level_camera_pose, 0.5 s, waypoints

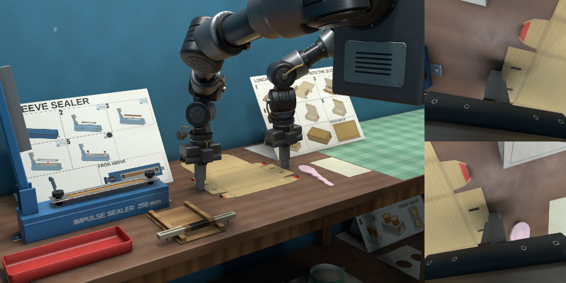R 211 482 1434, 5 100 4, 86 -6 50, 0. L -52 482 1279, -6 100 -3, 86 7 50, 0. Base. Camera 498, -1 27 96, 100 4 0
R553620609505600504586494550000 L487621570494600497586507550000 B500500500

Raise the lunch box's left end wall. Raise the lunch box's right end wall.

R553619609503600502586496550000 L487619570496600498586505551001
